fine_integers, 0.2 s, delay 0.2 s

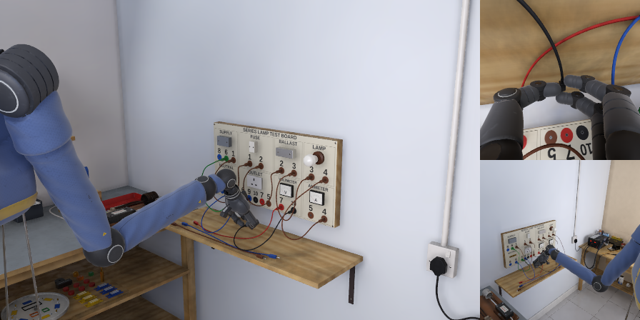R 929 -495 864, 53 -14 -84, 49 86 17, 0, tips 0 -10 158, 15 16 162, -15 4 158. Base. Camera -832 -1059 1577, 92 31 -24, 32 -95 -1
92911,-49463,86355,7153,24641,236,0,0,-1008,15835,1517,1551,16186,-1517,351,15753,0,0,0

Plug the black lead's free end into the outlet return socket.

93817,-50018,86963,7371,24362,808,0,0,-258,15334,1517,501,15636,-1517,201,15703,6,-2,1
